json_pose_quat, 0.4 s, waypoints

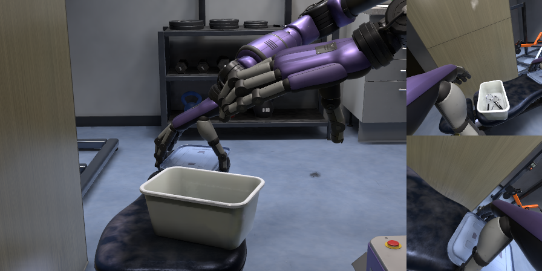R 885 -393 440, 0 0 -100, 98 -22 0, 168, tips 29 -28 210, 37 195 212, 7 194 214, -22 193 208, -49 181 179. L 662 197 735, 26 -31 -91, -96 0 -27, 168, tips 26 43 201, 37 -207 201, 7 -207 202, -22 -207 196, -50 -204 162. Camera 806 1301 1031, 2 -96 -28, -100 -2 -2
{"right": {"position": [0.885, -0.393, 0.440], "rotation": [0.000, 0.780, 0.626, -0.001], "gripper": 0.168, "thumb": [0.029, -0.028, 0.210], "index": [0.037, 0.195, 0.212], "middle": [0.007, 0.194, 0.214], "ring": [-0.022, 0.193, 0.208], "little": [-0.049, 0.181, 0.179]}, "left": {"position": [0.662, 0.197, 0.735], "rotation": [0.012, 0.678, -0.706, 0.206], "gripper": 0.168, "thumb": [0.026, 0.043, 0.201], "index": [0.037, -0.207, 0.201], "middle": [0.007, -0.207, 0.202], "ring": [-0.022, -0.207, 0.196], "little": [-0.050, -0.204, 0.162]}}

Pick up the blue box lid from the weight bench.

{"right": {"position": [0.884, -0.393, 0.456], "thumb": [0.024, -0.003, 0.214], "index": [0.037, 0.169, 0.220], "middle": [0.007, 0.179, 0.218], "ring": [-0.022, 0.187, 0.209], "little": [-0.049, 0.181, 0.180]}, "left": {"position": [0.663, 0.197, 0.734], "rotation": [0.012, 0.674, -0.709, 0.205], "thumb": [0.026, 0.044, 0.202], "ring": [-0.022, -0.208, 0.196], "little": [-0.049, -0.205, 0.162]}}
